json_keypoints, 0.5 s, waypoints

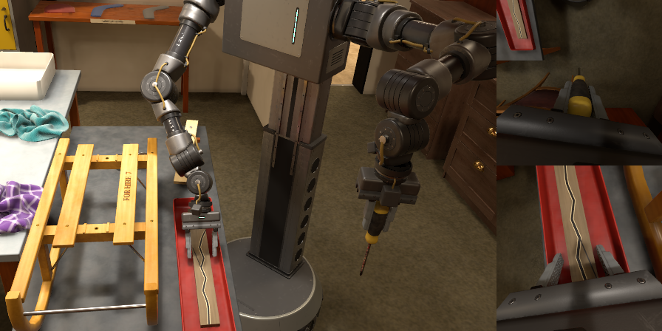R 485 63 756, 40 41 -82, 72 -69 0, 63. L 502 528 1136, 0 0 -100, -53 85 0, 29. Base. Camera 1308 717 1744, -71 -45 -54, -58 81 8
{"right": {"points": [436.4, 12.9, 853.6, 454.7, 91.6, 755.6, 514.7, 33.7, 755.8]}, "left": {"points": [502.1, 527.7, 1255.9, 488.8, 548.4, 1135.9, 514.6, 507.0, 1135.8]}, "base": [0.0, 0.0, 0.000]}

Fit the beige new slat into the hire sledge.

{"right": {"points": [391.2, -32.7, 905.1, 408.5, 48.0, 807.0, 472.4, -15.9, 807.3]}, "left": {"points": [501.9, 527.2, 1256.5, 496.2, 535.8, 1136.5, 506.9, 518.6, 1136.5]}}
